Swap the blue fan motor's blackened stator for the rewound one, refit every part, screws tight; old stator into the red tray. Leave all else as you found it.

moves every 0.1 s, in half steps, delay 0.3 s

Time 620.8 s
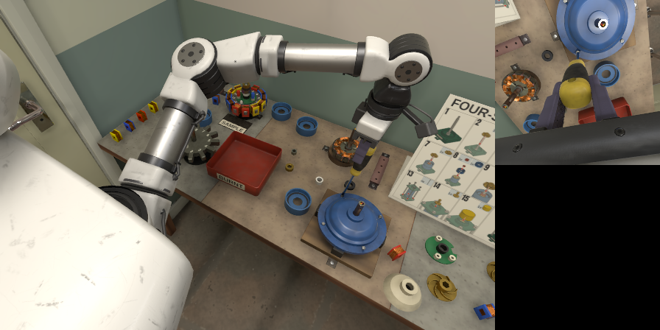C551 R562625352499600500437500422030e475581371

R502498500498584500500
R502502500498606500500
R502500498498608500500
R502500498500608500500
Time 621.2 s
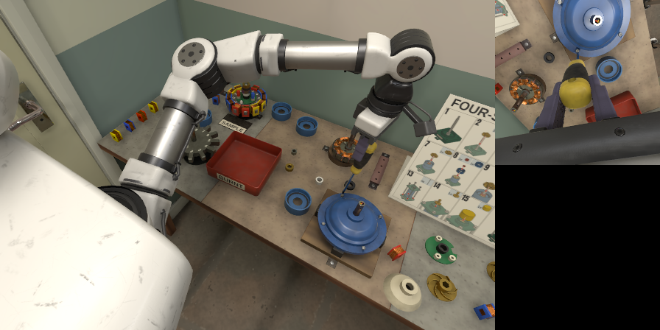C551 R563623352499600500417499444030e476583371

R502500498498610500500
R502502498498610500500
R502502498498602500500e504508502
R500502498500566500500e496490498
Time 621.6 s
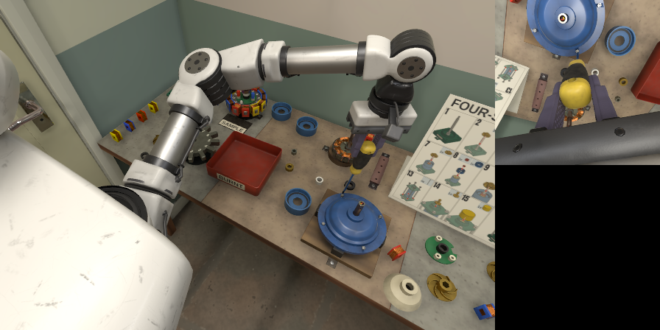C551 R563623352499600500402499518030e478588373

R498506498e492484497
R498512500500504500500e492492499
R500514500
R500510500
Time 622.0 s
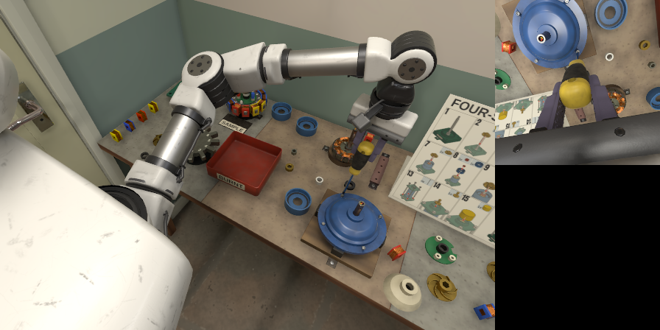C551 R563624352499600500422499562030e478588373

hold
hold
R500508502500452500500
R500508502500406500500
R500508504502382500500
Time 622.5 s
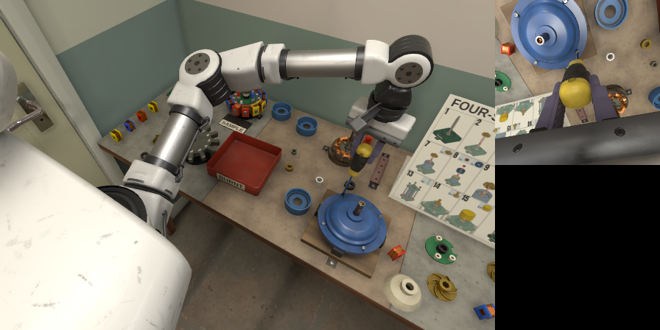C551 R563625352500600500422500562030e477588373

R500508502502380502500
R498508504502380500500
R498508504502380500500e492486497
R498508502502378500500e496496500
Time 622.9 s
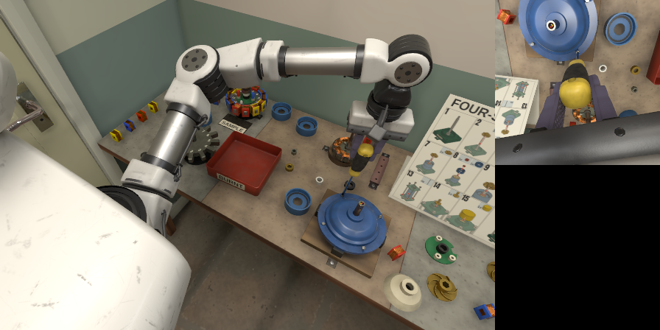C551 R563625352500600500400500494030e476583371

R498508502502378502500e498494498
R498508502502380502500e498502502
R496508502502380502500e496498500
R496508500502380502500e502506502
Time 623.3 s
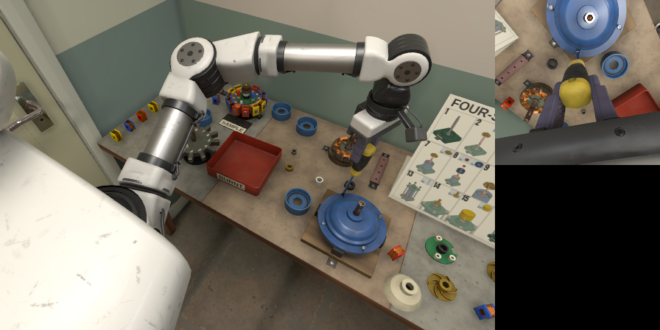C551 R563625352500600500439500421030e475581371

R498508500502380502500e498500500
R498508498502380502500e502504502
R498508498502378502500e500500500
R498508498502378502500e502506502
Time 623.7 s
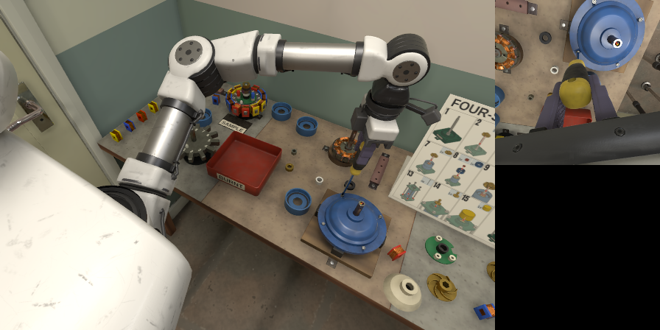C551 R562625352500600500508499400030e474581371

R500508498502380502500e502504500
R500506498502380502500e504504500
R500506498500388502500e504506502
R500506500500426502500
